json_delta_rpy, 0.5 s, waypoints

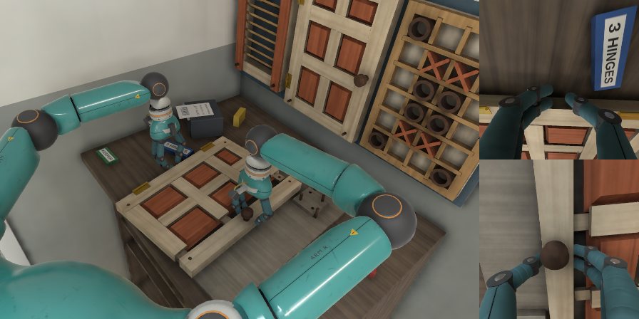R 485 -197 37, -2 3 -100, 48 88 2, 37, tips 0 -28 145, 12 26 146, -12 26 146. L 615 69 36, -9 -19 -98, 90 -44 0, 18, tips 0 18 146, 12 -17 147, -12 -17 147. Base. Camera -128 -286 742, 75 16 -65, 25 -97 6

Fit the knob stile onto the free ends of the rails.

{"right": {"position": {"x": 4.7, "y": 5.5, "z": 0.0}, "rotation": {"roll": -0.1, "pitch": 0.0, "yaw": 1.6}, "grip": 0.18, "thumb": {"thumb_x": 0.0, "thumb_y": 32.7, "thumb_z": -14.0}, "index": {"index_x": 0.0, "index_y": -26.1, "index_z": -9.1}, "middle": {"middle_x": 0.0, "middle_y": -24.9, "middle_z": -8.8}}, "left": {"position": {"x": -0.2, "y": -1.0, "z": 0.2}, "rotation": {"roll": -0.1, "pitch": 0.0, "yaw": 0.0}, "thumb": {"thumb_x": 0.0, "thumb_y": -0.1, "thumb_z": -0.5}, "index": {"index_x": 0.0, "index_y": -0.4, "index_z": -0.1}, "middle": {"middle_x": 0.0, "middle_y": 0.1, "middle_z": -0.1}}, "base": {"forward": 0.2, "left": 0.0, "turn_left": 0.0}}
